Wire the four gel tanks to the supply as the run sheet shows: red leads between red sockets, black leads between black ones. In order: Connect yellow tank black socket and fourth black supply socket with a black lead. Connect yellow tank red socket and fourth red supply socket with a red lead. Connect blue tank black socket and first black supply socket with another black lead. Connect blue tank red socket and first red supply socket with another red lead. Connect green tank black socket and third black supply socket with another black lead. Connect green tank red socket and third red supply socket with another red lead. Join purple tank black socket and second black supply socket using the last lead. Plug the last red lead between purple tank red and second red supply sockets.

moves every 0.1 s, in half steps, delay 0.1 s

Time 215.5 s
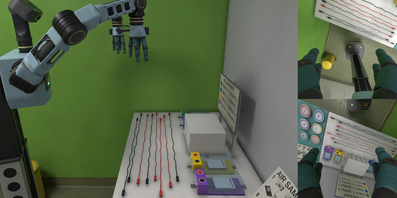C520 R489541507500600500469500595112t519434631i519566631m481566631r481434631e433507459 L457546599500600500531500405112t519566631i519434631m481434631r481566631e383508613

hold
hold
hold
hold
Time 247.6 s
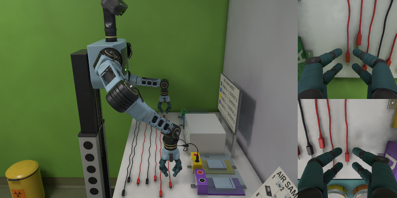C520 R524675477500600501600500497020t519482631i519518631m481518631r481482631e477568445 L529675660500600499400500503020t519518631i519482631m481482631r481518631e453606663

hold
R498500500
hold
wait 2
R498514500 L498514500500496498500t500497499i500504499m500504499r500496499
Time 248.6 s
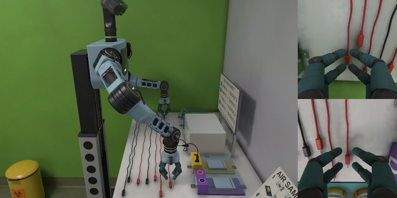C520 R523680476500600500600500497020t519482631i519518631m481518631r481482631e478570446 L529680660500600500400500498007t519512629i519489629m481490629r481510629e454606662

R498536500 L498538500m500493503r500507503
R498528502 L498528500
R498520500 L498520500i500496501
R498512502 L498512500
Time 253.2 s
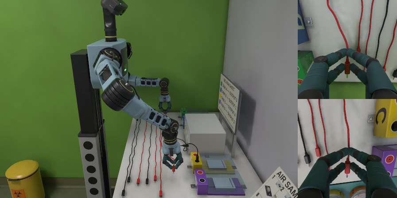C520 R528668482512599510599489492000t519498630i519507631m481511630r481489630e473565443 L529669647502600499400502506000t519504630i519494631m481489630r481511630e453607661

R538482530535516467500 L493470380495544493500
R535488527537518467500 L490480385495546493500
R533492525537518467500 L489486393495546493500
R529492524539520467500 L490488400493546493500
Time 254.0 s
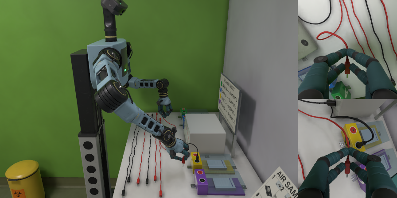C520 R541662492551576540585463462000t519498630i519507631m481511630r481489630e467567442 L527662610508599492416512554000t519504630i519494631m481489630r481511630e457610656

R515492522536522477500 L489498418493546493500
R515490520536526477500 L491498418493546493500
R515490520536528477500 L491498420493546495500
R515490522536530477500e432582539 L493498418493546495500
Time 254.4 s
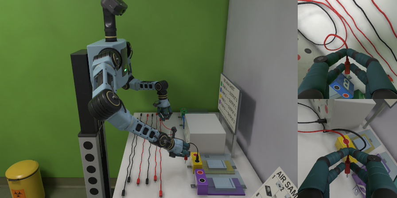C520 R545661497565560547575462446000t519498630i519507631m481511630r481489630e460576444 L525661596509599486433516572000t519504630i519494631m481489630r481511630e460612652

R513488524536532477500e433582547 L493498418495546495500
R511486526535532479500e432580555 L496496415493544495500
R506484529533534478500e434576563 L498496413493544495500
R503482533533534478500e435574572 L503494406493546495500
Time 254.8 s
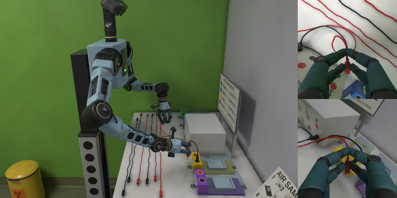C520 R548659501577544546562466430000t519498630i519507631m481511630r481489630e450588450 L525661585508598482451520585000t519504630i519494631m481489630r481511630e466614647

R503480535533536478500e440570578 L506494400493546495500
R503480537533536480500e446568585 L511492391490546497500
R507482537531536480500 L517490383490544497500
R517492535531536480500 L527494381490542497500
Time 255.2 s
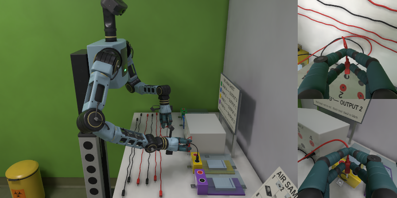C520 R549655506590525536542476412000t519498630i519507631m481511630r481489630e440600462 L525660567505597476477524594000t519504630i519494631m481489630r481511630e474615639

R528502530529536480500 L537502384493540495500
R533510523527534480500 L546516402493532495500
R534514517523530483500 L553526425494522497500
R533516511518522488500 L547530454
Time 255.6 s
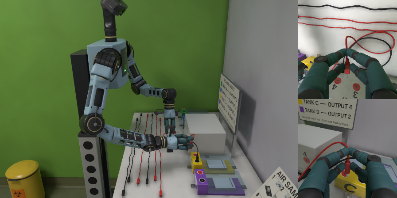C520 R553654510597510520521488403000t519498630i519507631m481511630r481489630e438609476 L530661548501596472499528596000t519504630i519494631m481489630r481511630e484613625

R531516506511516491500 L538528477
R522512503 L523518493
R512508504 L510510497
R504502503
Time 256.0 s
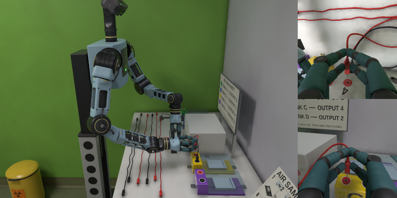C520 R558657511599503511511494401000t519498630i519507631m481511630r481489630e444613483 L537665542499596470504530595000t519504630i519494631m481489630r481511630e490611618

L500500502
hold
hold
R498500502 L500500502
R498506502 L508500503
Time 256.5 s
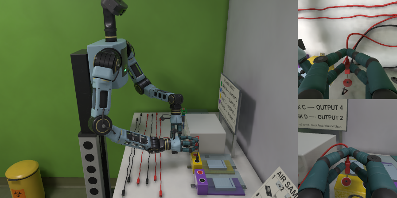C520 R559657511599503510510495401000t519498630i519507631m481511630r481489630e444614484 L538666542499595470504530595000t519504630i519494631m481489630r481511630e490610618

R497512504 L514498502
R497516504 L518498503
R498516502 L518498501
R498516502 L516498502
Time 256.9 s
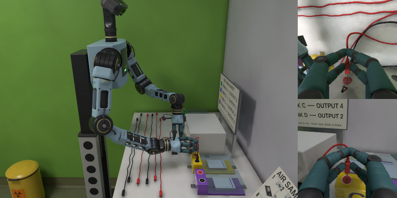C520 R559659511599503510510495401000t519498630i519507631m481511630r481489630e445614484 L540666542499595470504530595000t519504630i519494631m481489630r481511630e491610618

R498514502 L514498502
R496514501 L512498502
R496510501 L510498501t499469477
hold
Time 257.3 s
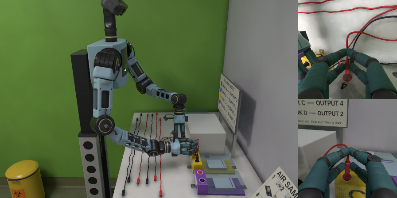C520 R559662511599503510510495401000t519498630i519507631m481511630r481489630e447614485 L542666542499595470504530595000t519504630i519494631m481489630r481511630e492609617

R498504502
L502498502
hold
hold
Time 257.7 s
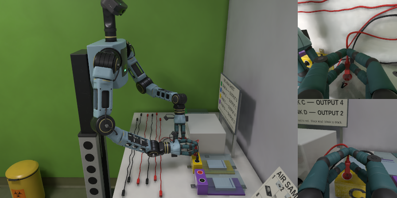C520 R559663511599503510510495401000t519498630i519507631m481511630r481489630e447614485 L543665542499595470504530595000t519504630i519494631m481489630r481511630e493608616

R496508499 L508496501
R496516499 L516496502
R496524499 L524496501
R498528502 L530496500
R498528502 L528498500
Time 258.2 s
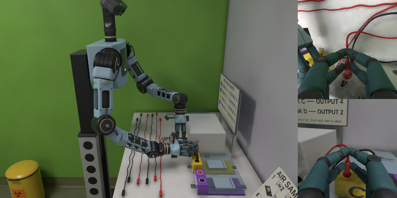C520 R558664511600502510510495401000t519498630i519507631m481511630r481489630e449614485 L545665542499595470504530595000t519504630i519494631m481489630r481511630e494608615

R498528500 L530496500
R498524500 L530498500
hold
hold
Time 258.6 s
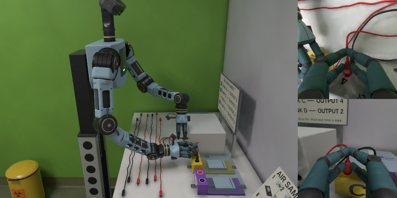C520 R558666511600500509509495401000t519498630i519507631m481511630r481489630e451615486 L546665542498595470504530595000t519504630i519494631m481489630r481511630e496606614

hold
hold
R500508500 L508496501
R500496500 L496496501
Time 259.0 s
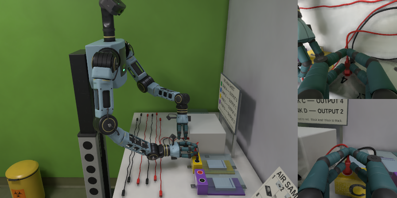C520 R558666511600500509509495401000t519498630i519507631m481511630r481490630e451615486 L547665542498595470504530595000t519504630i519494631m481489630r481511630e496606614

R500494500 L494496501
R498494500 L494496501
hold
hold
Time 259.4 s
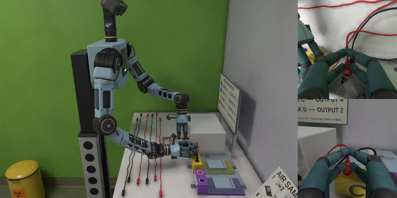C520 R558665511599503510510495401000t519498630i519507631m481511630r481489630e449615485 L546665542499595470504530595000t519504630i519494631m481489630r481511630e495607615

R498496502500500500500
hold
Rt500530477i500456459r500542464 Lt500470477i500543460m500542465r500458465
Rt500521485i500465473m500465476r500534476 Lt500479485i500534473m500534476r500466476
